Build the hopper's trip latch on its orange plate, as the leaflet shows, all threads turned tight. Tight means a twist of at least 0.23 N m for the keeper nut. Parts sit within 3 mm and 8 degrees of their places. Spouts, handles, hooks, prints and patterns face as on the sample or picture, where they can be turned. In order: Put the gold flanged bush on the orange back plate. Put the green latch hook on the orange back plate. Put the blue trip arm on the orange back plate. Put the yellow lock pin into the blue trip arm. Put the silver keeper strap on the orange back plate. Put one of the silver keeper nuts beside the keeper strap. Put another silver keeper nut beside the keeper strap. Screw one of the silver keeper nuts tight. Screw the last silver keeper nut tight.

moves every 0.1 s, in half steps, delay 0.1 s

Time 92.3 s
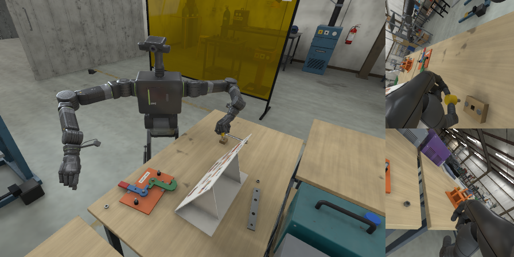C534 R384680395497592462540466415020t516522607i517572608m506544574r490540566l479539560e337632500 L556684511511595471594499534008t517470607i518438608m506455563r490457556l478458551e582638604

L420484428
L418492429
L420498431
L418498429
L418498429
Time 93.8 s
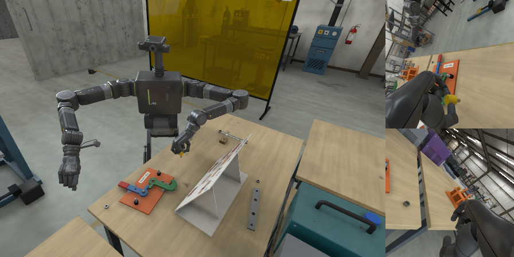C534 R384681394497593462540466415020t516522607i517572608m506544574r490540566l479539560e337632500 L491681453511595472594499534008t517470607i518438608m506455563r490457556l478458551e572625512

L423498431
L424498432e421500432
L424498432e416498438
L425498430e415506445
L423498431e408510450
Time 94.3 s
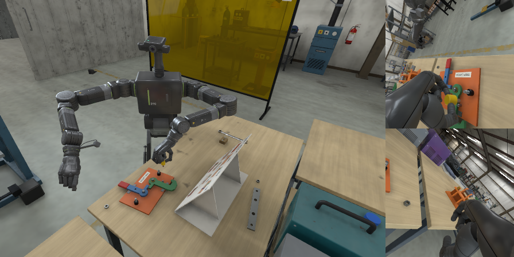C534 R384681394497593462540467415020t516522607i517572608m506544574r490540566l479539560e337632500 L469681433511595472594499534008t517470607i518438608m506455563r490457556l478458551e550625494

L425502430e407516457
L424508429e397518462
L427524432
L437528441
L454538459
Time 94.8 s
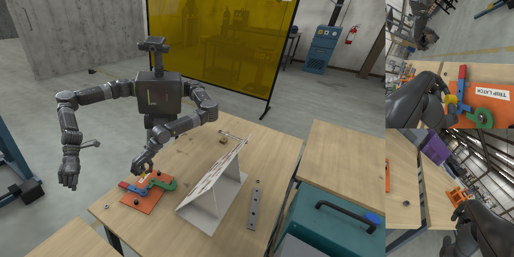C534 R384681394497593462540466415020t516522607i517572608m506544574r490540566l479539560e337632500 L448685414511595472594499534008t517470607i518438608m506455563r490457556l478458551e522631484

L475530475
L494518489
L503506497
hold
L503500503
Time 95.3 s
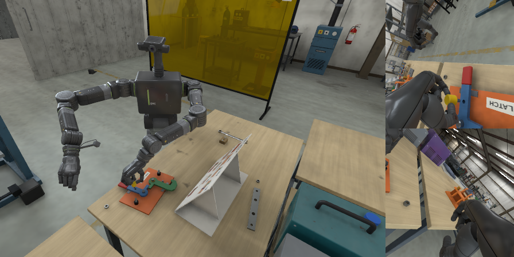C534 R384681394497593462540466415020t516522607i517572608m506544574r490540566l479539560e337632500 L442690409511595471594500534008t517470607i518438608m506455563r490457556l478458551e516635483

hold
hold
hold
hold
L505496507
L503494508
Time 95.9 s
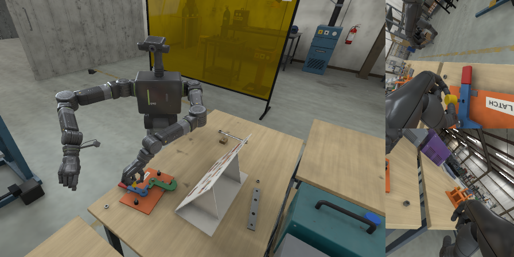C534 R384681394497593462540466415020t516522607i517572608m506544574r490540566l479539560e337632500 L443691409511595471594500534008t517470607i518438608m506455563r490457556l478458551e516635484

hold
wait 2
L504498501
hold
L503502503
L503506503
